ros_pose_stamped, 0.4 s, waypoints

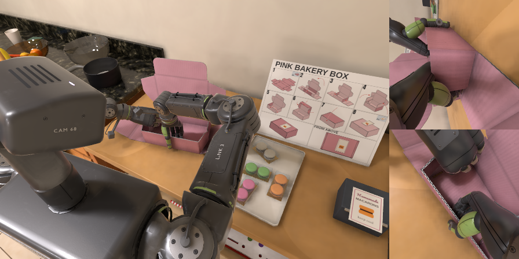R 446 76 22, -39 -17 -91, 83 37 -42, 12, tips 16 38 122, 20 65 124, 4 65 124, -13 65 122, -27 68 110. L 546 200 26, 71 -1 -70, 2 100 1, 0, tips 16 -42 122, 20 -54 125, 4 -53 124, -13 -52 123, -28 -52 109. Base. Camera -79 -308 714, 64 33 -69, 40 -92 -7
right_pose: {position: {x: 0.4460, y: 0.0759, z: 0.0224}, orientation: {x: -0.531, y: -0.819, z: 0.181, w: 0.121}}
right_gripper: {position: 0.0119}
right_thumb: {thumb_x: 0.0156, thumb_y: 0.0380, thumb_z: 0.1218}
right_index: {index_x: 0.0203, index_y: 0.0645, index_z: 0.1240}
right_middle: {middle_x: 0.0042, middle_y: 0.0651, middle_z: 0.1238}
right_ring: {ring_x: -0.0127, ring_y: 0.0654, ring_z: 0.1218}
right_little: {little_x: -0.0274, little_y: 0.0677, little_z: 0.1096}
left_pose: {position: {x: 0.5457, y: 0.2002, z: 0.0258}, orientation: {x: 0.009, y: 0.923, z: 0.000, w: 0.385}}
left_gripper: {position: 0.0000}
left_thumb: {thumb_x: 0.0159, thumb_y: -0.0418, thumb_z: 0.1224}
left_index: {index_x: 0.0195, index_y: -0.0542, index_z: 0.1248}
left_middle: {middle_x: 0.0045, middle_y: -0.0534, middle_z: 0.1245}
left_ring: {ring_x: -0.0131, ring_y: -0.0522, ring_z: 0.1226}
left_little: {little_x: -0.0276, little_y: -0.0519, little_z: 0.1092}
base: {forward: 0.0000, left: 0.0000, turn_left: 0.000}

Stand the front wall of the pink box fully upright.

right_pose: {position: {x: 0.4465, y: 0.0753, z: 0.0211}, orientation: {x: -0.530, y: -0.819, z: 0.183, w: 0.123}}
right_gripper: {position: 0.0000}
right_thumb: {thumb_x: 0.0167, thumb_y: 0.0465, thumb_z: 0.1198}
right_index: {index_x: 0.0204, index_y: 0.0557, index_z: 0.1220}
right_middle: {middle_x: 0.0042, middle_y: 0.0606, middle_z: 0.1237}
right_ring: {ring_x: -0.0127, ring_y: 0.0624, ring_z: 0.1218}
right_little: {little_x: -0.0274, little_y: 0.0647, little_z: 0.1096}
left_pose: {position: {x: 0.5427, y: 0.2003, z: 0.0202}, orientation: {x: 0.010, y: 0.919, z: 0.001, w: 0.393}}
left_thumb: {thumb_x: 0.0178, thumb_y: -0.0611, thumb_z: 0.1142}
left_index: {index_x: 0.0193, index_y: -0.0392, index_z: 0.1183}
left_middle: {middle_x: 0.0044, middle_y: -0.0465, middle_z: 0.1213}
left_ring: {ring_x: -0.0126, ring_y: -0.0497, ring_z: 0.1214}
left_little: {little_x: -0.0273, little_y: -0.0515, little_z: 0.1090}
base: {forward: -0.0001, left: -0.0001, turn_left: 0.000}
